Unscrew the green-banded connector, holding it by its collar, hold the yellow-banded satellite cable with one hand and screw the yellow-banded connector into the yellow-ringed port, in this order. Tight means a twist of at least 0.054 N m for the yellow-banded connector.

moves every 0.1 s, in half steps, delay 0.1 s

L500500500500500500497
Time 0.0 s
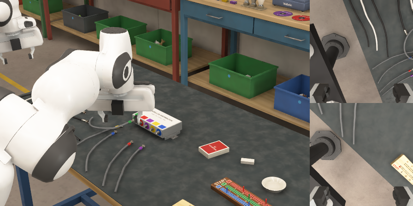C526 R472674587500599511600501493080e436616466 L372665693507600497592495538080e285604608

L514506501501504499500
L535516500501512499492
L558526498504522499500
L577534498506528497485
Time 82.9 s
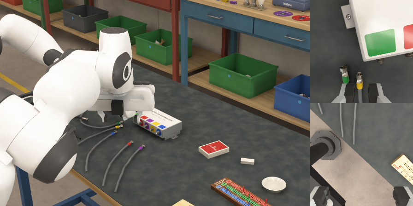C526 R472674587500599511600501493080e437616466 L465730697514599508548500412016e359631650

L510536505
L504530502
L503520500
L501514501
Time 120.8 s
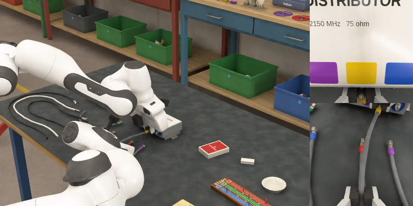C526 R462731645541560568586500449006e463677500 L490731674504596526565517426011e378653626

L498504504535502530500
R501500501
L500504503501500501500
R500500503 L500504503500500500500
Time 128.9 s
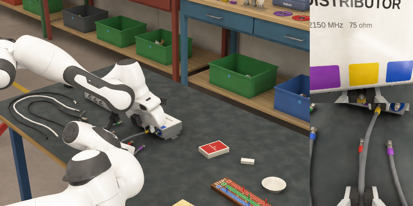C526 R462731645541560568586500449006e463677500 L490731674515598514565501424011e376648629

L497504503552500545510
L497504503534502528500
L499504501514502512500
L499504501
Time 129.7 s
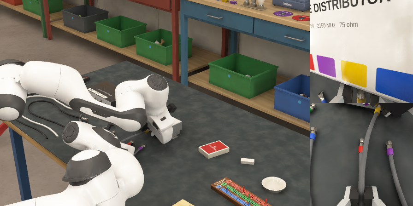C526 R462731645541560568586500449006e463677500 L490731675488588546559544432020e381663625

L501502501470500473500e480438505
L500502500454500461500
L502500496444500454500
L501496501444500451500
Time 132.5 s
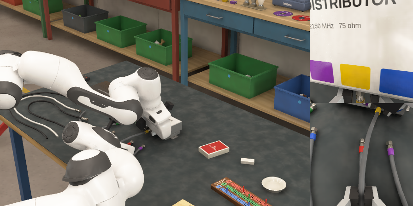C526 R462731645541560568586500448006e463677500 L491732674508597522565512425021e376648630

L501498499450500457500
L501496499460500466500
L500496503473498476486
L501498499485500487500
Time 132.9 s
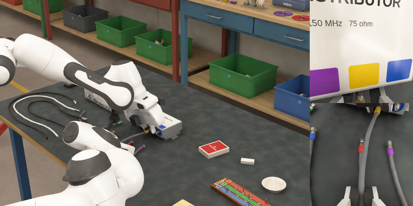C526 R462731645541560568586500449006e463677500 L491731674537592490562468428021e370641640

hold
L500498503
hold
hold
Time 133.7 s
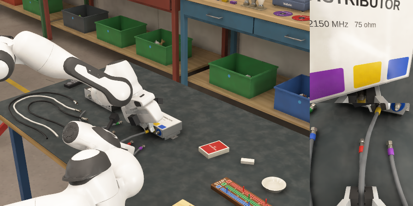C526 R462731645541560568586500449006e463677500 L491731674534594493563472428011e372642636

L499502501561502552500
L500500503561502552500
L498500504553502546510
L500500503534502528500
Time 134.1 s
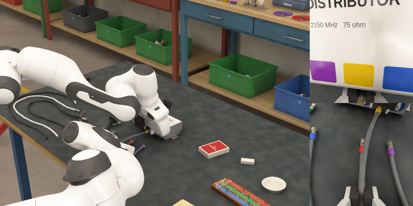C526 R462731645541561568586500449006e463677500 L490731675496593536563531428011e380659625

R501500501 L500500503515502511500
hold
hold
L500502500
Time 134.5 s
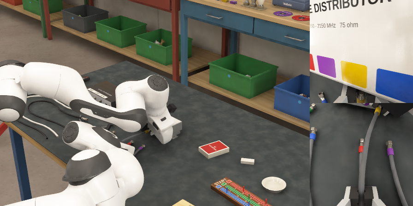C526 R462731645541560568586500448006e463677500 L490731675488588547559544432021e381663624

hold
R501500501 L501502499488500490500
L501502499469500475500
L501502499454500461500
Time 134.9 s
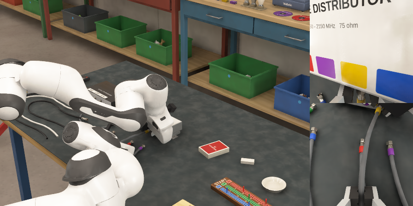C526 R462731645541560568586500449006e463677500 L490731675493591540561536429021e379656626

R501500501 L501500499444500454500
L500498497444500451500
L501496499450500454500
L503498497460500466500
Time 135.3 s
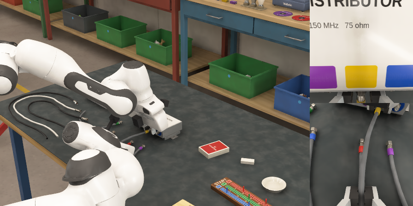C526 R462731645541560568586500448006e463677500 L491732674526597502565484425021e372643637

R501502501 L501498501474500478486
L500498500485500487500
hold
hold
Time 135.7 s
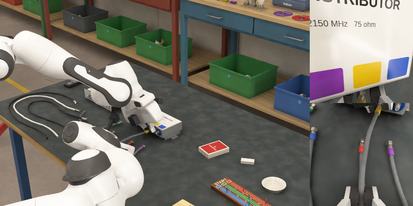C526 R462731645541560568586500449006e463677500 L491731674541590487561462430017e370641642

hold
hold
hold
L500502500512500513500
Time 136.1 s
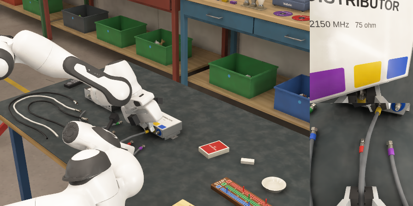C526 R462731645541560568586500449006e463677500 L491731674541590486561462430011e370641642

L500504500533500530500
L500504500552502545500
L499504501561502552500
L500504503560502551500
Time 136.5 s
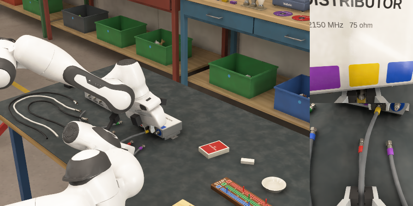C526 R462731645541560568586500449006e463677500 L490731674515598514566501425011e376648629

L498504504552502545500
L498504504535500530500
R501500501 L500504503516500512500
hold
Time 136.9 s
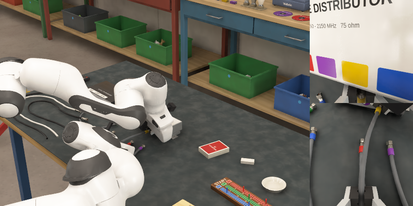C526 R462731645541560568586500448006e463677500 L490731675488588546559544432011e381663625

L499504501
hold
R501500501 L500504500500500500511
hold
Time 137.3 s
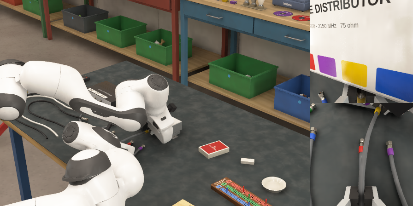C526 R462731645541560568586500448006e463677500 L490731675488588546559544432011e381663625

hold
hold
hold
hold
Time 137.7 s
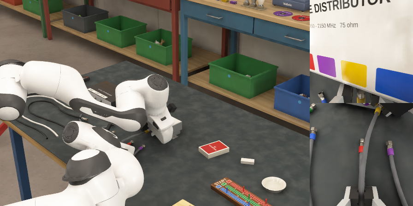C526 R462731645541560568586500449006e463677500 L490731675488588546559544432021e381663625

hold
L501504501488500490500
L501504501469500475500e481438506
L500502500454500461500
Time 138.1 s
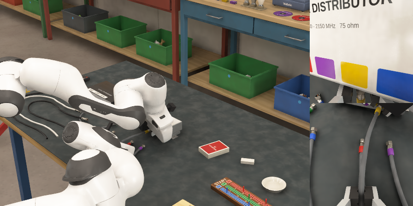C526 R462731645541560568586500449006e463677500 L490732675496593536562530428022e379656626

R501500501 L502500496445500452500
L501496499445500452500
L501498499450500457500
L503496497460500466500
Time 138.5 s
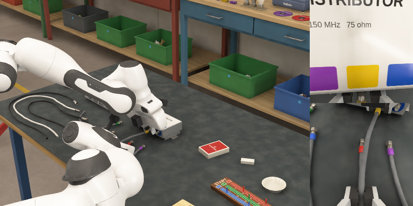C526 R462731645541560568586500448006e463677500 L491732674529596498564479426022e372643636

L501496501473500476485
L501496501485500487500
hold
hold
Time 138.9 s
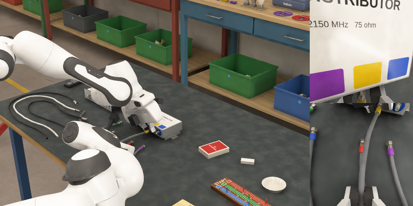C526 R462731645541560568586500449006e463677500 L491731674540591486561463430012e370641642

L500500500500500500500
L500500500
hold
L500502500512500510500
L499502501533500530500
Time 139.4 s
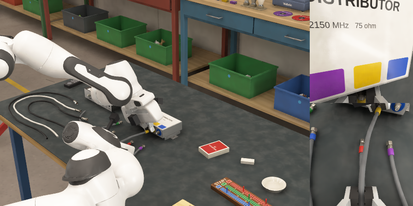C526 R462731645541560568586500448006e463677500 L491731674539591487561464429011e371641640

L500504500552502545500
R501500501 L499504501561502552500
L499502501560502551500
L497500503552502545510
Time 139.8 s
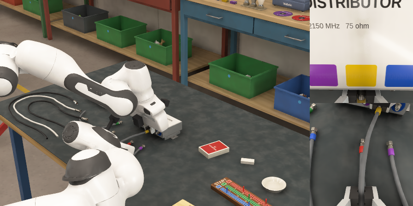C526 R462731645541560568586500449006e463677500 L490731675505596526565517426011e378653627

L499500501535500530500
R501500501
L499502501501502501500
hold
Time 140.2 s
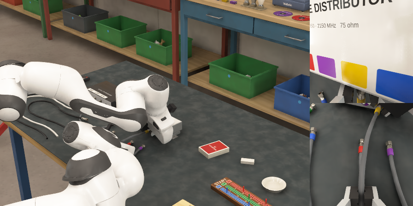C526 R462731645541560568586500448006e463677500 L490731675488588546559544432021e381663625

L501502499488500490500
L501502499470500473500
L501502499454500461500
L503500497444500454500
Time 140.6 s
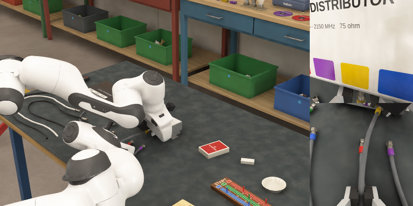C526 R462731645541560568586500449006e463677500 L490732675500595532563525427021e378652628

L501498499444500451500
L500496500450500454500e468456554
L501496499460500466500
L501498501474500478486
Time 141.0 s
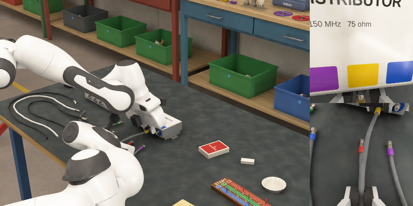C526 R462731645541560568586500449006e463677500 L491731674533594495563474427021e371642639

L501500501485500487500
hold
hold
L500500500
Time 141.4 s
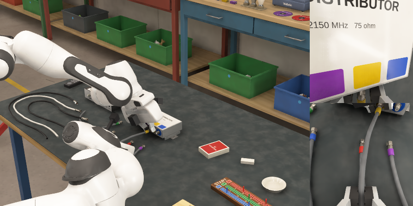C526 R462731645541560568586500449006e463677500 L491731674541590486560462430012e370641642

hold
hold
L500500500514500512500
L499502501533500530500
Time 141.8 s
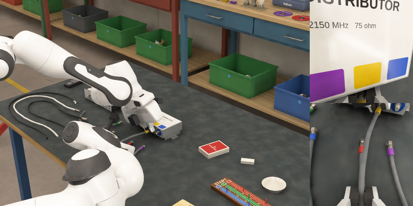C526 R462731645541560568586500449006e463677500 L491731674539591487561464429011e371641640

L499504501549500545500
L499502501560502551500e539560427
L499500501560502551500
L500500503552502545500
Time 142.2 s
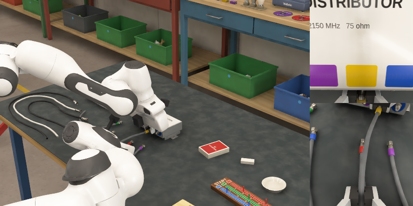C526 R462731645541560568586500449006e463677500 L490731675505596526565516426011e378654626

L498500504535502530510
Re501508499 L499500501518500514500
hold
hold
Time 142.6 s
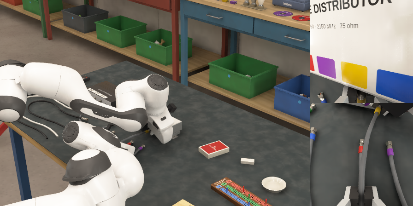C526 R462731645541561568586500449006e463677499 L490731675487588547559545433011e382664624

hold
hold
L501502499489502491500
L501502499471502475500
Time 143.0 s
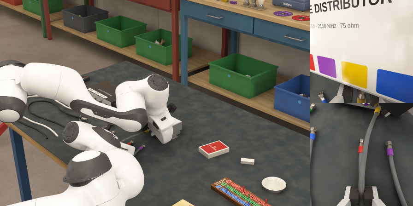C526 R462731645541560568586500448006e463677500 L490731675488588545559543432020e381661624

L501502499455500463500
L501500499444500454500
L501500501444500451500
L501496501450498454500
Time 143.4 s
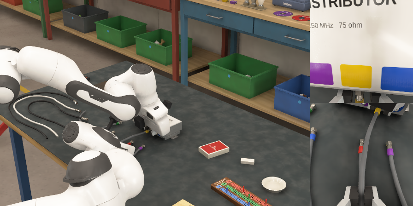C526 R462731645541560568586500448006e463677499 L491732674516598513565499424021e374645632

L501496499459498464500
L501496501473500476500
L501498501485500487486
L500500500492500494500
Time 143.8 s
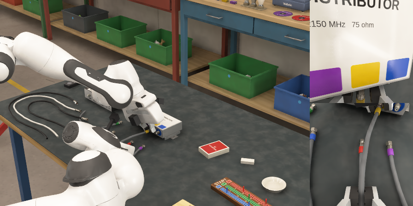C526 R462731645541560568586500449006e463677500 L491731674539591488561465429021e370641641

hold
L500500503
hold
hold
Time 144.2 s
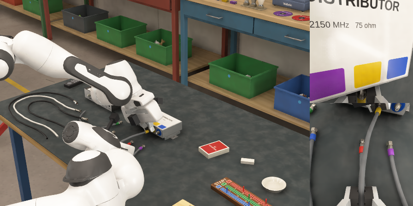C526 R462731645541560568586500449006e463677500 L491731674540590486560462430011e370641642

L500502500512500510500
L500504500531500528500
L500504500549500545500
L499504501561502552500
